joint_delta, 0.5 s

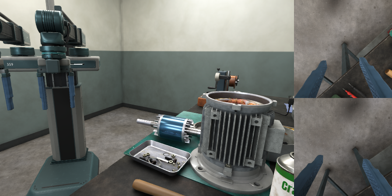R joints -14 162 198 0 -90 14, 789 14 1007, 0 0 -100, 0 100 0, 80. L joints 2 148 190 0 -86 2, 804 199 1007, 6 0 -100, -7 100 0, 66. Torso joints 757. Camera 1383 345 1164, -95 21 -24, 22 98 1

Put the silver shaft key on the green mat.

L565493492473635580445
